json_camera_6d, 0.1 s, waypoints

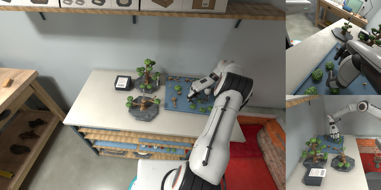R 386 53 917, 0 82 57, -100 3 -4, 29, tips 23 31 156, 23 102 158, 9 62 105, -14 57 94, -31 55 84. Base. Camera 786, 0 -65 -76
{"arm": {"position": [0.386, 0.053, 0.917], "rotation": [0.054, 0.573, -0.818, -0.999, 0.035, -0.041], "gripper": 0.029, "thumb": [0.023, 0.031, 0.156], "index": [0.023, 0.102, 0.158], "middle": [0.009, 0.062, 0.105], "ring": [-0.014, 0.057, 0.094], "little": [-0.031, 0.055, 0.084]}, "base": [0.000, 0.000, 0.000]}

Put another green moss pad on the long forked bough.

{"arm": {"position": [0.391, 0.055, 0.920], "rotation": [0.049, 0.576, -0.816, -0.999, 0.040, -0.031], "gripper": 0.028, "thumb": [0.023, 0.032, 0.157], "index": [0.023, 0.102, 0.158], "middle": [0.009, 0.062, 0.104], "ring": [-0.014, 0.057, 0.093], "little": [-0.030, 0.056, 0.084]}, "base": [0.000, 0.000, 0.000]}
